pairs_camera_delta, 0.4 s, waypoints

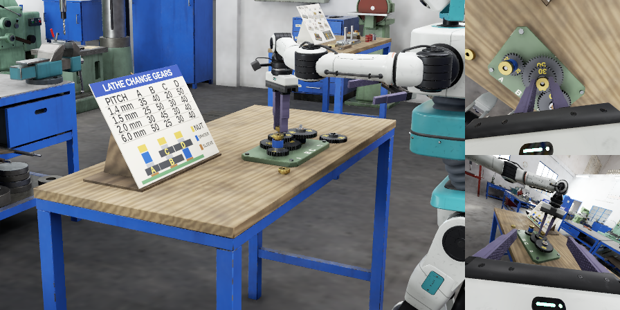R 420 -201 2303, -90 18 -40, -44 -44 78, 128. L 149 -87 2235, 0 97 26, -41 -24 88, 31. Base. Camera 1441, 0 -97 -26

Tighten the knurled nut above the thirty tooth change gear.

R: position x=+0 y=+0 z=+0 rotation rx=+0.0 ry=+0.1 rz=+0.0 | L: position x=-1 y=+0 z=-1 rotation rx=-0.2 ry=+47.4 rz=+12.8 grip=-11 | base forward=+0 left=+0 turn_left=+0.0
